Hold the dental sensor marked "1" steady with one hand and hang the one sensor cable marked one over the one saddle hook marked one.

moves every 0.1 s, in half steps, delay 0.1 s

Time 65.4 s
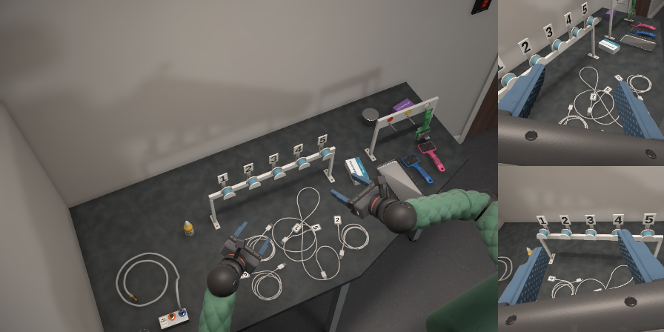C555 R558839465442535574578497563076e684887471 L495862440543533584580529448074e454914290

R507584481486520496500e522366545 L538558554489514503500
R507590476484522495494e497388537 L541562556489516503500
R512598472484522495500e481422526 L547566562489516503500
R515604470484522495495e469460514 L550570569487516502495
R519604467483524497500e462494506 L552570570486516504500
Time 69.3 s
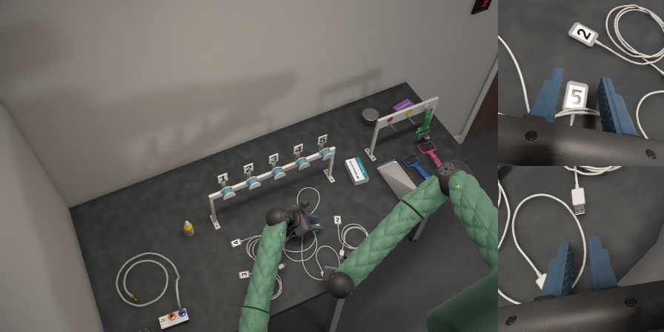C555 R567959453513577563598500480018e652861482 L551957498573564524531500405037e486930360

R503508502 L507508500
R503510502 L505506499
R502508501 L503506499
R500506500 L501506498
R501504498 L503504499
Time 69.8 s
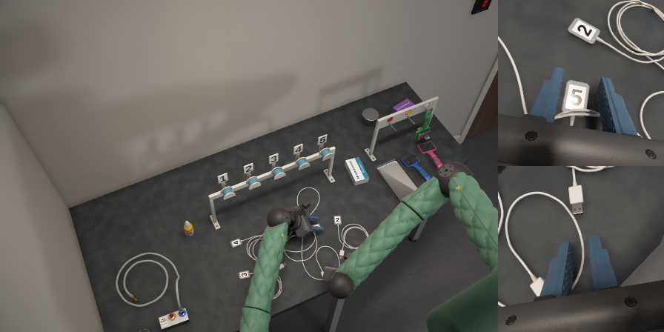C555 R567962454513577563598500480018e653862482 L552959498573565524531500405037e487931361

R501504498501500498500 L501502498
R503502499 L503500499
R503502499 L501502498
R503502499 L503502499
R501502498 L501502498
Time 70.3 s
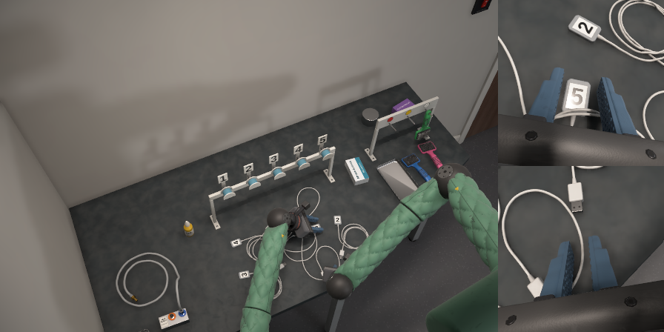C555 R567964454513576563598499480018e652863481 L552961498573565524531500405037e488931360

R503498499 L501496498
L501494498
R501498498
hold
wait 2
L503506499
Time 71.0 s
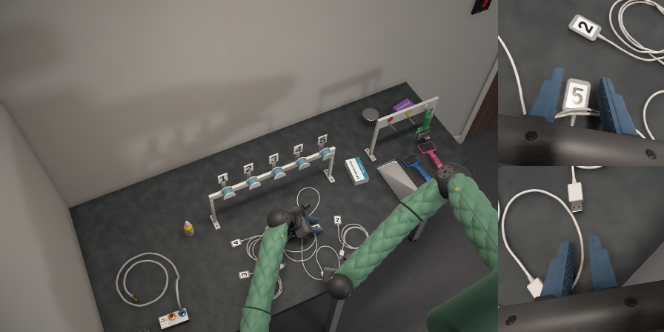C555 R567964454513576563598499480018e652864481 L552961498573565524531500405037e487931360

L503514499500500500486
L501510498
hold
hold
hold
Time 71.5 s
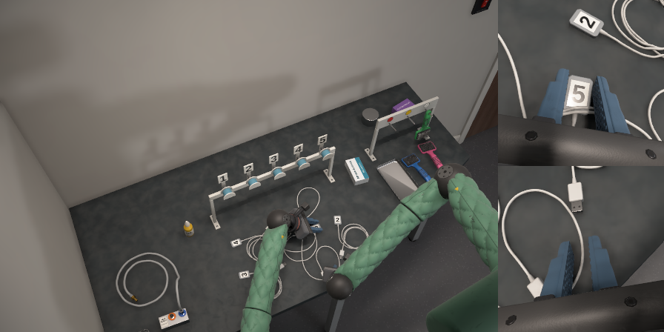C555 R567964454513576563598500480018e652864481 L552963498573565524531500405027e488931360

hold
R501498498500500500488 L503498499502500501494
hold
L504498498500500500500
hold
hold
L501498498
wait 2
L497484498498500508500
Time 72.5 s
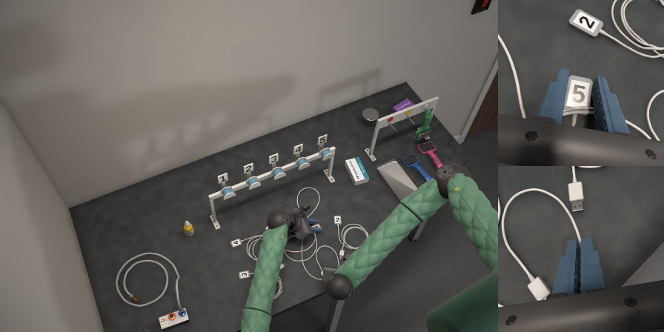C555 R567964454513576563598499480002e652864481 L552963498573564524531500405027e488931360

L491470495496500514500
L487458495494500518500
R504494500499498502500 L488460493494500518500
R509472505499494502500 L487460495493500519500
R513446510502488501500 L488462493493500519500
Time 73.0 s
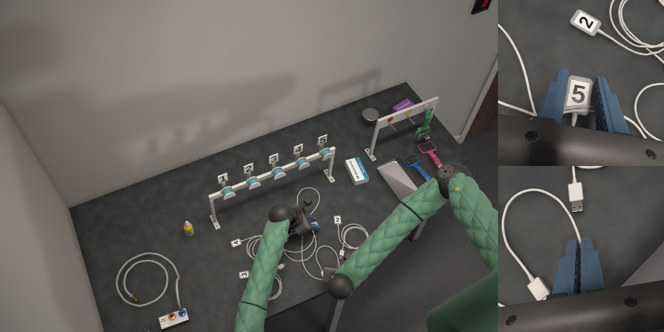C555 R568963454512577563598500481002e653863481 L549955497563574522532501405027e482926362

R515424513502484501500e532434521 L490462494493502517500
R520414514500482500500e539426520 L491466495495502513500
R518408517500480500500e546420520 L495478497498500508500
R514408515500480500500e546418517
R509406517500478500500e544418512
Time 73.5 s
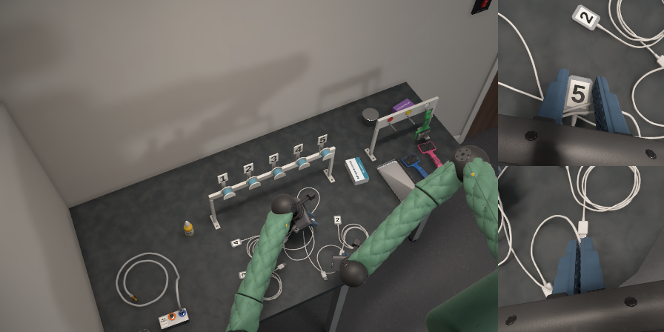C555 R571942458501576565600500497002e662847486 L546948496554582518531500405027e477921367

R504406516500476500500e548416509
R501406514500474500500e548420505
R496406514500474500500e549420503
R495406513500474500500e545418498
R494404515500474500500e550418494 Le510504510
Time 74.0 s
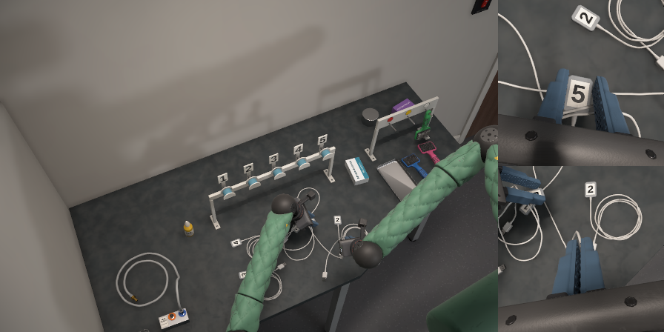C555 R572918463487577563598500520002e674825488 L546948496554582518531500405027e478920366

R494406518500474500500e556422491
R494410522500474500500e563430488 L501498498499500502500
R496412535502472501500e570432483
R499416550502468501500e585436477
R499428566502466501500e587450474
